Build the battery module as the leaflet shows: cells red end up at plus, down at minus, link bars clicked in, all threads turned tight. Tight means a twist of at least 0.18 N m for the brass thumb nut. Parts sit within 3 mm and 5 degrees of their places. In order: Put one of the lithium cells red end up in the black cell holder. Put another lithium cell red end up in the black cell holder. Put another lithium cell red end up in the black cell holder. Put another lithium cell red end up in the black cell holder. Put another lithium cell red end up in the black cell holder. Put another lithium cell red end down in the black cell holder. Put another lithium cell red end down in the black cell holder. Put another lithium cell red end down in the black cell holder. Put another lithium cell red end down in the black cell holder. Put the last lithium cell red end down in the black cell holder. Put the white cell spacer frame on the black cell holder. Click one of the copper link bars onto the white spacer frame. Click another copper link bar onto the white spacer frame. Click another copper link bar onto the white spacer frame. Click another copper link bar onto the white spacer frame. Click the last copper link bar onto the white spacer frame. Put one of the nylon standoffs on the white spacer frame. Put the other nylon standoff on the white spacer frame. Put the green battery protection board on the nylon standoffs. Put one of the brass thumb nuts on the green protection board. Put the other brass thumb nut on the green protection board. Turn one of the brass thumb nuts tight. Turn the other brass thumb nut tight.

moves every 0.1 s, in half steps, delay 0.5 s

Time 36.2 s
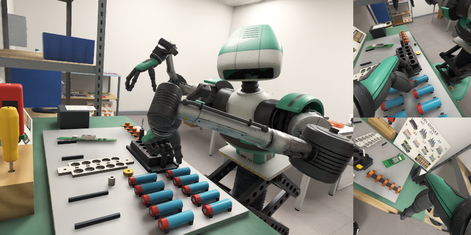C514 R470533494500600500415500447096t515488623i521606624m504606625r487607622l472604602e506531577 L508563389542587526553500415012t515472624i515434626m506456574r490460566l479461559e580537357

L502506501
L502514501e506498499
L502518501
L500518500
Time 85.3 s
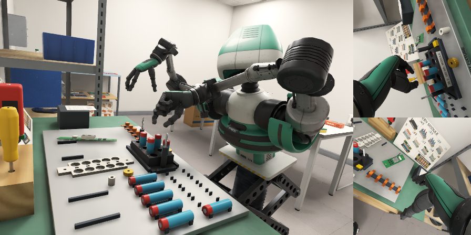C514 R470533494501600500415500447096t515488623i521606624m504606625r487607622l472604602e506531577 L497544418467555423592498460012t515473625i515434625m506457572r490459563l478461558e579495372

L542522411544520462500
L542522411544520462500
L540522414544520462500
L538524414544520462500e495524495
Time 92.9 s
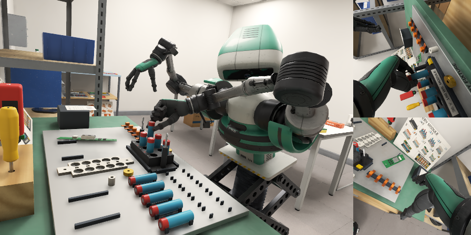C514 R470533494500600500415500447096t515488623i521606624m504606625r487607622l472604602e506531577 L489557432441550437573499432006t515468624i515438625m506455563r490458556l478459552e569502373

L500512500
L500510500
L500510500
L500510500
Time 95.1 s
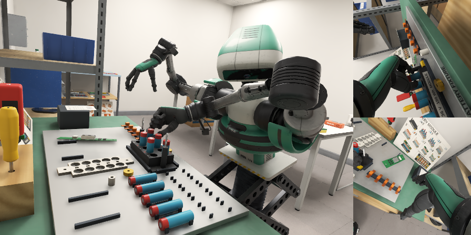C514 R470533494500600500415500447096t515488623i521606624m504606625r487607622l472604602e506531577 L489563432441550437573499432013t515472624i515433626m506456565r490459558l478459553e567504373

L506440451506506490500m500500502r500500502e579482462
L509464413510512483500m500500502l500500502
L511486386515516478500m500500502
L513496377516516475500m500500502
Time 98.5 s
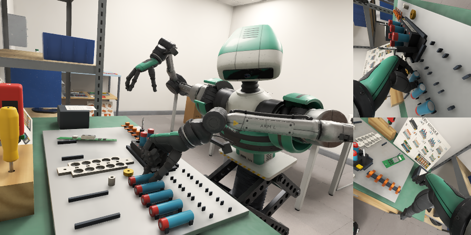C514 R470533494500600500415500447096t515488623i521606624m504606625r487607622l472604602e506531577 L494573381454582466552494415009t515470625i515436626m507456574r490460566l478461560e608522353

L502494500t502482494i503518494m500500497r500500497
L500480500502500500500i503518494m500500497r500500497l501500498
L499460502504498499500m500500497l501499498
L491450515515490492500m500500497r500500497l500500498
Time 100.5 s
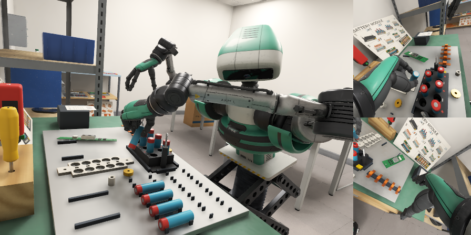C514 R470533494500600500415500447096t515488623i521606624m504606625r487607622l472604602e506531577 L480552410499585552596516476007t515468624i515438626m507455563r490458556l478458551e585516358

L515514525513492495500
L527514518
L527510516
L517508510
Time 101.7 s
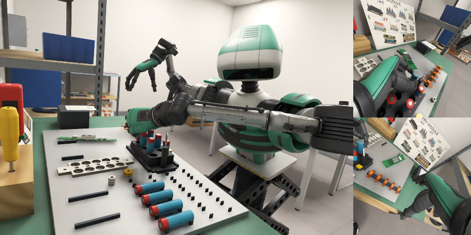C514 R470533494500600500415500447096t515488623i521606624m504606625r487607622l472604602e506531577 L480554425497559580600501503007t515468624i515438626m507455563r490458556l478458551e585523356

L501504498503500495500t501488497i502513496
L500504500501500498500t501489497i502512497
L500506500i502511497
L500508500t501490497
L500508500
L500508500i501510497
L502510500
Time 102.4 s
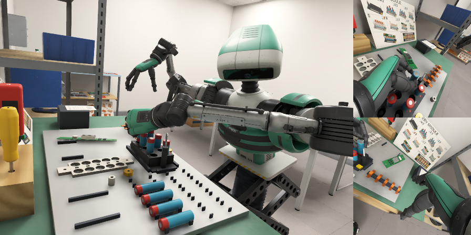C514 R470533494500600500415500447096t515488623i521606624m504606625r487607622l472604602e506531577 L480555425498558581600499503007t515469624i515438626m507455563r490457556l478458551e585523356

L502510500
L500506502494500500500t502491498
L501502504481500499500e491456513
L501500506471500499500
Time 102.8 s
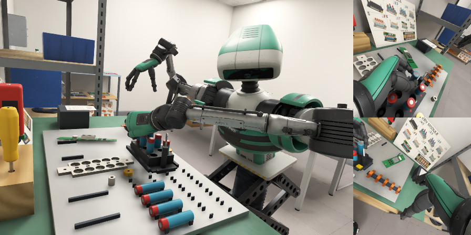C514 R470533494500600500415500447096t515488623i521606624m504606625r487607622l472604602e506531577 L480557425498558581600499503007t515469624i516438626m507455563r490457556l478458551e585524356

L501502506469500500500
L501506504471500499500
L500508502477500498500
L500508502481500499500
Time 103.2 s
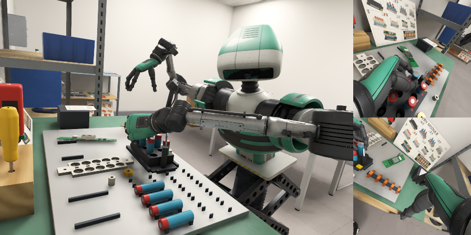C514 R470533493500600500415500447096t515488623i521606624m504606625r487607622l472604602e506531577 L480559425498561579600499503008t515469624i515438626m507455563r490457556l478458551e584521357

L500508502483500498500
L500504502489500499500
hold
hold
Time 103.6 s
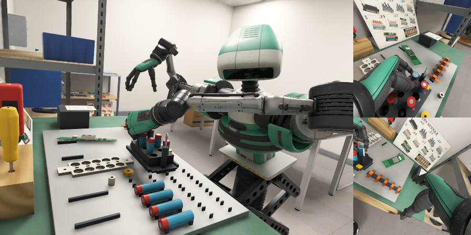C514 R470533494500600500415500447096t515488623i521606624m504606625r487607622l472604602e506531577 L480561425498577564600499503008t516469625i515438626m507455563r490457556l478458551e582510361

Lt500493498i501506498
Lt500498500i500502500
Lt500501500i500499500
Lt500502500i500499500
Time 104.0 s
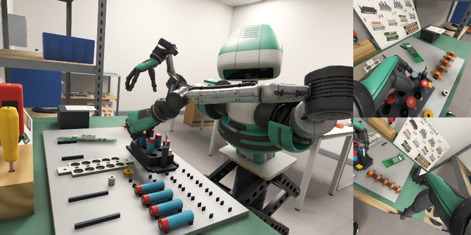C514 R470533494500600500415500447096t515488623i521606624m504606625r487607622l472604602e506531577 L480562425499583556600498504008t516470625i515438626m507455563r490457556l478458551e581506363

Lt500502500i500498500
Lt500503500i500498500
Lt500503500i499497500
Lt500503500
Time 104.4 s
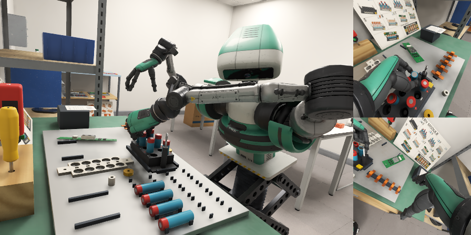C514 R470533494500600500415500447096t515488623i521606624m504606625r487607622l472604602e506531577 L480562425499583556600498504009t516470625i515437626m507455563r490457556l478458551e581506363

Li500498500
Lm500500502r500501501l500501501
L500494500t500499500m500501506r500501502l500500503
L500476500r500502506l500501504
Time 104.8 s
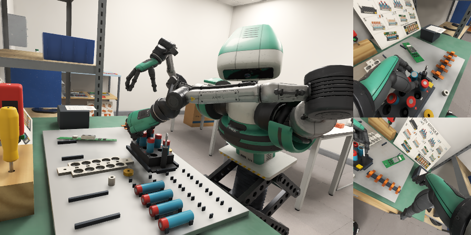C514 R470533494500600500415500447096t515488623i521606624m504606625r487607622l472604602e506531577 L480562425499583556600498504013t516473625i515435626m507455563r490457556l478458551e581506363

L501454498499502502500i500501499m499500505r500501504l501502506
L505440488491506506500m499499504r500501506
L510438475480514509500t499499500m499499504r500501505l501500502e523482500
L518462456468522514500m500500502l500500502e526490496
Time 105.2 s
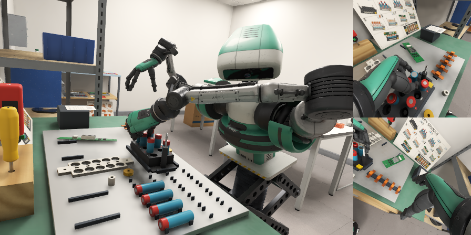C514 R470533494500600500415500447096t515488623i521606624m504606625r487607622l472604602e506531577 L480562425499583556600498504016t516475625i515433626m507456565r490458557l478459552e581506363

L524490447459530518500m500500502r500500502
L524508440456532521500m500500502r500500501
L526514440456532521500l501500501
L527516442456532521500
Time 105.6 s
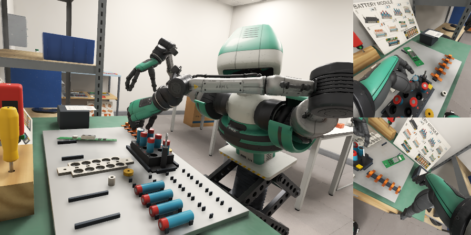C514 R470533494500600500415500447096t515488623i521606624m504606625r487607622l472604602e506531577 L481551422499587550600503498014t516474625i515433625m506456571r490460564l478460558e584504363

L527516442454532522500m500501501l501501501e540514486
L526516440454532522500e542514487
L528516439456532521500e544518487
L528516439455532519500e546528484
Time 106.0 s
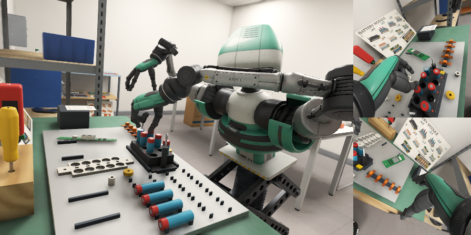C514 R470533494501600500415500447096t515488623i521606624m504606625r487607622l472604602e506531577 L486551408492597522595514473013t515473625i515433625m506456573r490460566l478460559e592506360

L529518441453532520500e548530486
L528522439453532520500e553530489
L528520439456532521500
L529526441457532519500
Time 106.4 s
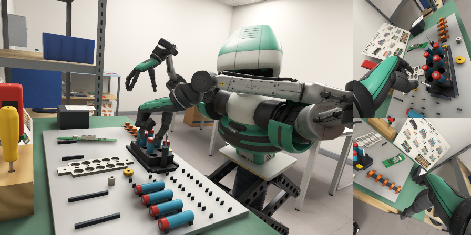C514 R470533494501600500415500447096t515488623i521606624m504606625r487607622l472604602e506531577 L491555394477597492583515446013t515473625i515433625m506457574r490460566l479461560e601510356

L524530447461528518500
L515536467476516510500
L505538488491506504500
L501528498
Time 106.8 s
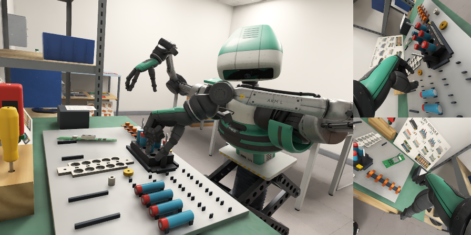C514 R470533494501600500415500447096t515488623i521606624m504606625r487607622l472604602e506531577 L497559380457585469564505424013t515473625i515433625m506457574r490460566l479461560e612517354

L500514500
hold
hold
L500500500
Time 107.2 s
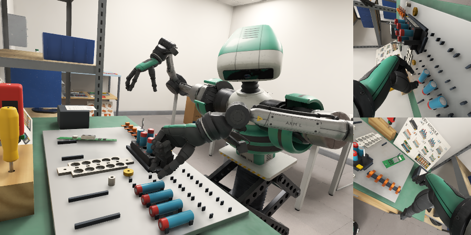C514 R470533494500600500415500447096t515488623i521606624m504606625r487607622l472604602e506531577 L499566372445574461553495416013t515473625i515433625m506457574r490460566l479461560e619524353

L500508500501502498500
L500516500501502496500
L500518498
L501520498
L502516500
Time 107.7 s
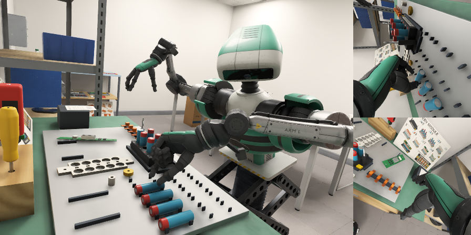C514 R470533494500600500415500447096t515488623i521606624m504606625r487607622l472604602e506531577 L499568372445574461553495415013t515473625i515433625m506457574r490460566l479461560e619525353

L500508500e499498502
L500504500e497494503
hold
hold
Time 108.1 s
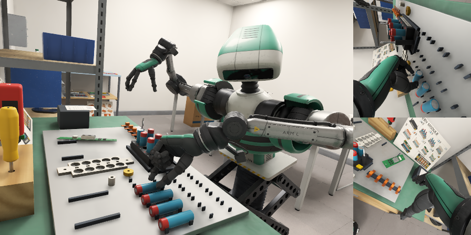C514 R470533494500600500415500447096t515488623i521606624m504606625r487607622l472604602e506531576 L499571372446575462552494415013t515473625i515433625m506457574r490460566l479461560e618525353

hold
Lt501496499i500502500
Lt500494500i500504500
Li500504500
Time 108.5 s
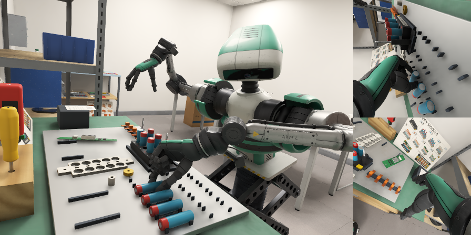C514 R470533494500600500415500447096t515488623i521606624m504606625r487607622l472604602e506531577 L499573372446575462552494415013t515473625i515433625m506457574r490460566l479461560e618525353

Lt500496500i500504500
Lt501497499i501504499l500500499
Lt502490497i502510497m500500498r500499498l500500498
Lt502484494i503516494m500500497r500500497l501500497
Lm500500497r500500497
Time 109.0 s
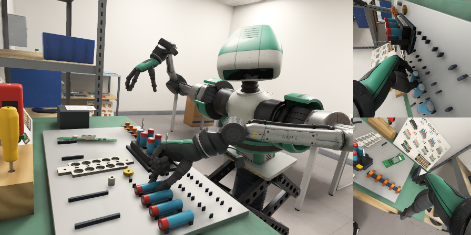C514 R470533494500600500415500447096t515488623i521606624m504606625r487607622l472604602e506531577 L499573372446575462552494415008t515469625i515435625m506457574r490460566l479461560e618525353

L500498502t501483494i502516494m500500497r500500497l501499497
L500496502i502516495m500500497r500500497
L500490500m500500497r500500497l500500498
L500470500t502484495m500500497r500500497l500500498
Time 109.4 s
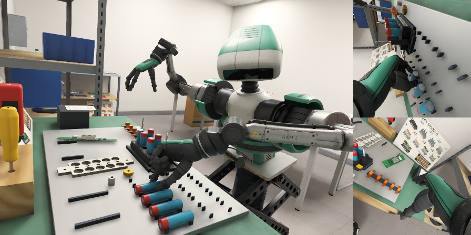C514 R470533494500600500415500447096t515488623i521606624m504606625r487607622l472604602e506531577 L499573372446575462552494415006t515468624i516437625m506457573r490460565l479461559e618525353

L500448500
L500426500m500500497r500499497l500499498
L501410504502498501500
L500410516517488502500m500500497l500499498e501474506
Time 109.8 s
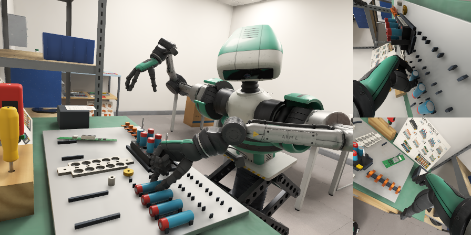C514 R470533494500600500415500447096t515488623i521606624m504606625r487607622l472604602e506531577 L499573372446575462552494415006t515467624i516437625m506457569r490460561l479460555e618525353

L498422532530474503500e500472506
L498446542538464503500m500499498r500499499l500499499e501478506
L497470546544462503500e505488503
L497484546546460503500e505488503
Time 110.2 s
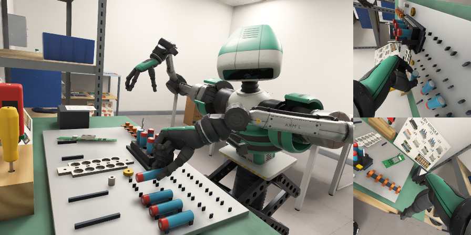C514 R470533494500600500415500447096t515488623i521606624m504606625r487607622l472604602e506531577 L499560372446575462553495415006t515467624i516437625m506457566r490459558l479460553e618522353

L497488546544460503500m500499500r499499499
L500490548544460503500
L500488548547460505500
L500490548547460505500
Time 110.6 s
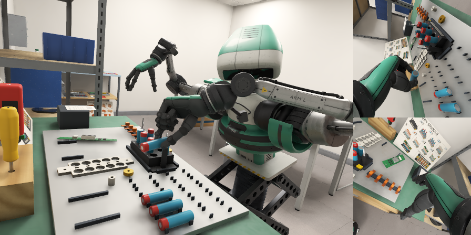C514 R470533494501600500415500447096t515488623i521606624m504606625r487607622l472604602e506531577 L499546379452582469569514429006t515467624i516437625m506456563r490459557l478459551e619517354

L499490546546460503500
L499490546546460503500
L500492548546460503500
L500492548546460503500
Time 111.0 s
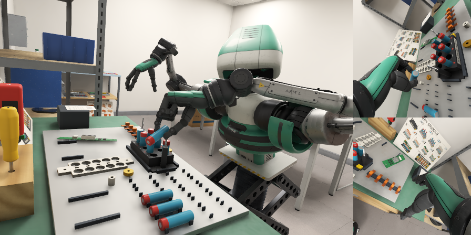C514 R470533494500600500415500447096t515488623i521606624m504606625r487607622l472604602e506531577 L499544390457589484586534461006t515467624i516437625m506455563r490458556l478459551e618515355

L499490546546460503500e467476508
L501490545546458503500e465472509
L501492547544458503500t503483495e459472510
L501492547544460503500e454474514
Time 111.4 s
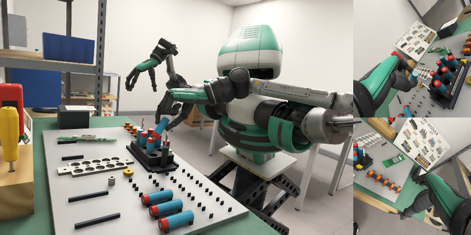C514 R470533494500600500415500447096t515488623i521606624m504606625r487607622l472604602e506531577 L499542401457590502590543501006t515467624i516437625m506455563r490458556l478459551e614513355

L500494548546460503500e450474515
L500494548546460503500e445472520
L501500547546460503500e444472524
L501518545542462504500e442480523
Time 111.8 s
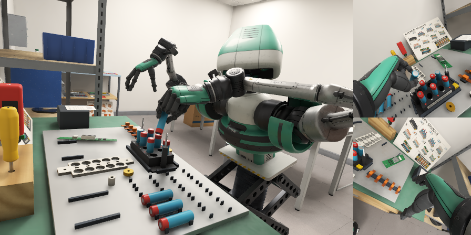C514 R470533494500600500415500447096t515488623i521606624m504606625r487607622l472604602e506531577 L499540411452586518583537543006t515467624i516437625m506455563r490458556l478459551e607507357

L501538539536468503500e439492521
L500554523523482500500e453506512
L498560507e469516501
L487546491502498500500e482520494
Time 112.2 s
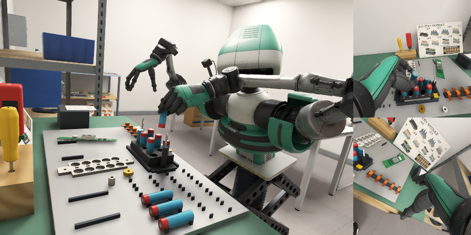C514 R470533494500600500415500447096t515488623i521606624m504606625r487607622l472604602e506531577 L499539422443577529564519575006t516467624i516437625m506455563r490458556l478459551e595501361

L477524483e489516497
L475512484500500500500e495510497
L481508488
L490506492
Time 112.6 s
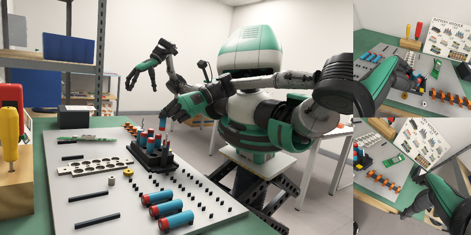C514 R470533494500600500415500447096t515488623i521606624m504606625r487607622l472604602e506531577 L498548428436569533548502588006t516467624i516437625m506455563r490458556l478459551e585502364

L497506497
L500504500
hold
hold
